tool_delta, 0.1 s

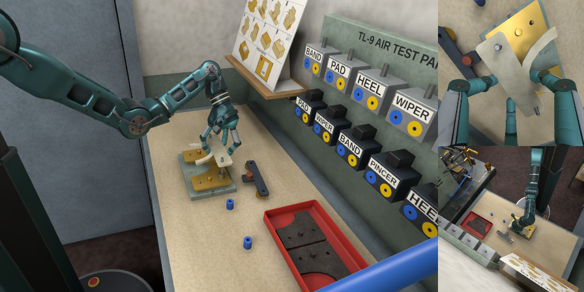R 15 544 771, -3 100 -1, -73 -2 68, 57, tips 0 -33 151, 38 22 153, -28 16 151. Base. Camera 655, 1 57 82, 100 -1 0

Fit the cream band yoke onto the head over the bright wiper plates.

R499500526500500500485t500505499i481489495m509495497 B500500500
